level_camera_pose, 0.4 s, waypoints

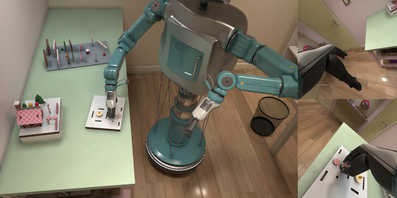R -133 1119 924, 3 100 1, -9 1 -100, 15, tips 15 32 125, 21 62 126, 4 63 125. L 241 849 653, 0 100 0, 69 0 73, 96, tips 15 12 123, 21 -106 124, 4 -106 125. Base. Camera 1162, 4 73 68, 100 -6 0
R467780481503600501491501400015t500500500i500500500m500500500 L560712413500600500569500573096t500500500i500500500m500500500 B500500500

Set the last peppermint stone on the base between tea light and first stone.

R466781481503600501491502400001t501512497i499493498m500497499 B500501500
